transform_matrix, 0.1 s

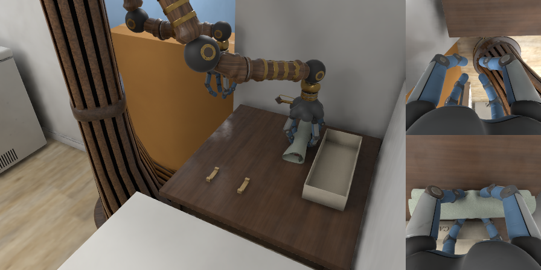R 631 -404 845, 1 1 -100, 100 2 1, 64, tips 0 -41 179, 40 -5 178, -5 43 179, -44 7 178. L 423 -37 902, 0 0 -100, -6 -100 0, 44, tips 0 32 179, 32 0 179, 0 -32 179, -33 0 179. Base. Camera -15 -1296 1611, 21 79 -58, 96 -28 -4
right matrix: -0.017 1.000 0.006 0.631 1.000 0.017 0.005 -0.404 0.005 0.006 -1.000 0.845; gripper: 0.064; thumb: 0.000 -0.041 0.179; index: 0.040 -0.005 0.178; middle: -0.005 0.043 0.179; ring: -0.044 0.007 0.178
left matrix: 0.998 -0.057 0.000 0.423 -0.057 -0.998 0.001 -0.037 0.000 -0.001 -1.000 0.902; gripper: 0.044; thumb: 0.000 0.032 0.179; index: 0.032 0.000 0.179; middle: 0.000 -0.032 0.179; ring: -0.033 0.000 0.179
base: 0.000 0.000 0.000

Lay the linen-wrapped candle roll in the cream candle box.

right matrix: -0.017 1.000 0.006 0.631 1.000 0.017 0.005 -0.404 0.005 0.006 -1.000 0.848; gripper: 0.049; thumb: 0.000 -0.029 0.175; index: 0.025 0.000 0.173; middle: 0.000 0.026 0.173; ring: -0.029 0.000 0.173
left matrix: 0.998 -0.057 0.001 0.423 -0.057 -0.998 0.001 -0.037 0.000 -0.001 -1.000 0.902; gripper: 0.045; ring: -0.032 0.000 0.179
